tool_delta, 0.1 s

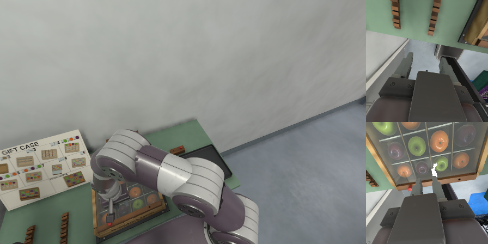R -260 750 233, 0 100 -1, 92 1 40, 28. L -492 719 35, 0 100 0, 92 0 40, 70. Base. Camera 888, 0 72 69, 100 0 0

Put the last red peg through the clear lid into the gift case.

R531549501499500500500 L500500500500500500500
